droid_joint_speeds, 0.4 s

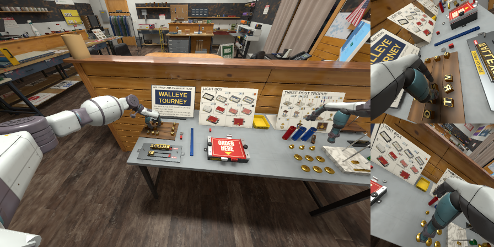R joints 25 73 -1 106 67 -72 17, 620 -559 292, 0 0 -100, 100 0 0, 119, tips 21 -14 152, 30 130 154, 6 130 155. L joints 79 49 -83 68 112 -51 -57, 784 323 47, -1 0 -100, -47 88 0, 15, tips 22 -34 153, 23 -83 154, 9 -54 93. Torso joints 551. Base. Head 7 42. Camera 135 10 688, 74 9 -67, 12 -99 0

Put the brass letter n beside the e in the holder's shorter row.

[0.00, 0.00, 0.00, 0.00, 0.00, 0.00, 0.00, 0.00, 0.000, 0.000, 0.000, 0.000, 0.000, 0.000, 0.000, 0.000, 0.000, -0.03, -0.02, 0.01, -0.03, 0.00, 0.01, -0.03, 0.88, 0.000, 0.000, 0.000, 0.000, 0.000, 0.000, 0.000, 0.000, 0.000, 0.000, 0.000, 0.000, 0.000, 0.00, 0.00]
